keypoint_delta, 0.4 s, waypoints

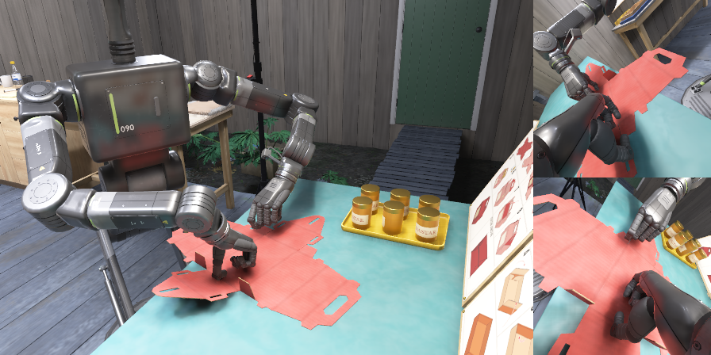R -106 557 737, -8 99 -9, 68 12 72, 17, tips 17 24 106, 18 67 104, 6 44 75, -10 40 66, -21 39 60. L -30 545 915, -7 99 -8, 69 11 72, 18, tips 17 -24 106, 17 -70 107, 6 -43 74, -10 -40 66, -21 -39 60. Base. Camera 554, -2 40 92, 100 5 0

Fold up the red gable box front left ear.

R499509500493498494499500501t500501500i498507506m500500500r500500499l500500500 L499506499503500504497499498t500500500i500500500m500500500r500500499l500500500 B500500500
